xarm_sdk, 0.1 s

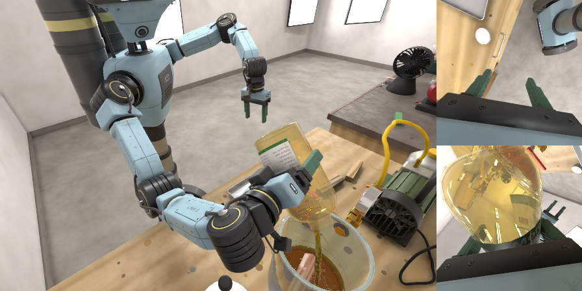R 525 -447 325, 53 85 -4, -57 32 -76, 95. L 459 24 166, 7 -5 -100, -82 57 -9, 72. Camera 422 -802 636, -12 79 -60, 99 13 -4
right.set_servo_cartesian([524.7, -447.3, 324.7, -92.8, 40.5, -34.0])
right.set_gripper_position(734)
left.set_servo_cartesian([459.2, 24.2, 165.6, -175.0, 0.2, -124.8])
left.set_gripper_position(556)

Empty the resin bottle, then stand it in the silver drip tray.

right.set_servo_cartesian([530.9, -456.6, 332.3, -90.0, 45.9, -32.5])
right.set_gripper_position(661)
left.set_servo_cartesian([459.2, 24.3, 165.7, -174.9, 0.2, -124.8])
